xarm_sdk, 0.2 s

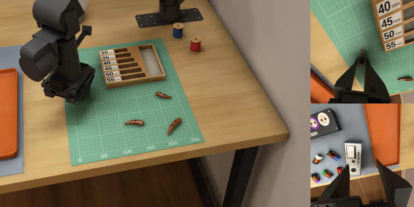R 397 -295 115, -2 0 -100, 6 100 0, 75. L 342 10 14, -1 1 -100, 55 83 0, 23. Camera 1070 10 684, -68 17 -71, 23 97 1
right.set_servo_cartesian([397.2, -295.2, 114.8, 180.0, -1.0, 176.4])
right.set_gripper_position(850)
left.set_servo_cartesian([341.8, 10.4, 13.8, 179.9, -0.5, 146.3])
left.set_gripper_position(262)

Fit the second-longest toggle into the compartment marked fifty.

left.set_servo_cartesian([342.0, 10.3, 14.0, 179.9, -0.5, 146.3])
left.set_gripper_position(113)
